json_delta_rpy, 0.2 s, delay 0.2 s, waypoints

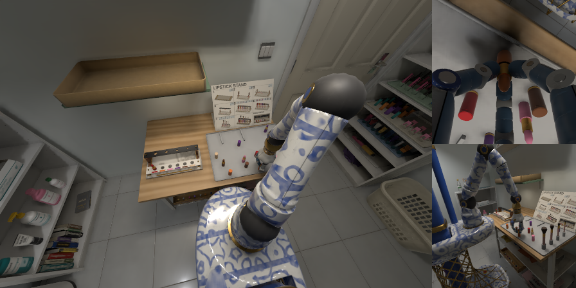R 338 -189 54, 1 -1 -100, 1 100 -1, 10, tips 0 -13 147, 12 7 146, -10 6 147. Base. Head -11 54. Camera 12 136 771, 58 -12 -80, -20 -98 0

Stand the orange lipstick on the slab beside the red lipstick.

{"arm": {"position": {"x": 0.5, "y": 1.9, "z": 17.8}, "rotation": {"roll": 0.0, "pitch": 0.4, "yaw": 0.0}, "grip": 0.00, "thumb": {"thumb_x": 0.0, "thumb_y": 9.2, "thumb_z": -5.4}, "index": {"index_x": -12.2, "index_y": -6.4, "index_z": -7.1}, "middle": {"middle_x": 12.0, "middle_y": -8.0, "middle_z": -7.0}}, "head": {"pan": 0.1, "tilt": 0.0}}
